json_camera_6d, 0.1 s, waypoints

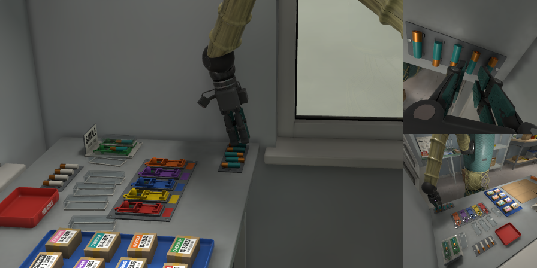R 106 6 1689, 26 91 31, 14 -36 92, 24. Base. Camera 655, -4 -94 -35
{"arm": {"position": [0.106, 0.006, 1.689], "rotation": [-0.955, 0.198, 0.221, 0.140, -0.356, 0.924], "gripper": 0.024}, "base": [0.000, 0.000, 0.000]}

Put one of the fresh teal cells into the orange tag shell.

{"arm": {"position": [0.106, 0.012, 1.691], "rotation": [-0.951, 0.189, 0.244, 0.166, -0.355, 0.920], "gripper": 0.024}, "base": [0.000, 0.000, 0.000]}
